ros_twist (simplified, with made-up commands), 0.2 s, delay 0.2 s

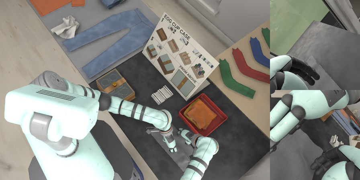R 453 -130 43, -1 4 -100, -3 100 4, 43, tips 13 12 105, 18 67 105, 3 67 105. L 366 -114 48, 2 1 -100, 1 100 1, 41, tips 12 -12 104, 18 -66 105, 4 -67 105. Base. Camera 87 -229 1228, 24 36 -90, 82 -57 0

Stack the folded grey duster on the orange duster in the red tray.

right_twist: {linear: {x: 0.002, y: 0.004, z: -0.003}, angular: {x: 0.00, y: 0.00, z: 0.00}}
right_gripper: {position: 0.042}
right_thumb: {thumb_x: 0.000, thumb_y: 0.000, thumb_z: 0.000}
right_index: {index_x: 0.000, index_y: 0.000, index_z: 0.000}
right_middle: {middle_x: 0.000, middle_y: 0.000, middle_z: 0.000}
left_twist: {linear: {x: -0.001, y: -0.009, z: -0.006}, angular: {x: -0.02, y: 0.05, z: 0.07}}
left_gripper: {position: 0.042}
left_thumb: {thumb_x: 0.000, thumb_y: 0.000, thumb_z: 0.000}
left_index: {index_x: 0.000, index_y: 0.000, index_z: 0.000}
left_middle: {middle_x: 0.000, middle_y: 0.000, middle_z: 0.000}
cmd_vel: {linear: {x: 0.000, y: 0.000}, angular: {z: 0.00}}
